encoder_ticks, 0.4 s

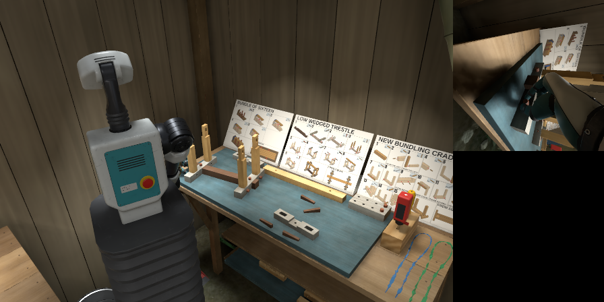R joints 28 -4 60 -57 -99 42, 447 -335 49, -59 -36 -73, 52 -85 0, 4, tips 17 33 124, 16 58 125, 7 45 63, -11 43 57, -22 42 51. Torso joints 422. Base. Camera -1029 91 960, 81 -36 -47, -43 -90 -7
2367,1999,2727,1395,921,2530,4,17,33,124,16,58,125,7,45,63,-11,43,57,-22,42,51,422,0,0,2048

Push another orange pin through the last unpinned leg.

2367,1999,2727,1395,921,2530,8,17,29,124,16,61,125,7,45,63,-11,43,57,-21,42,52,422,0,0,2048
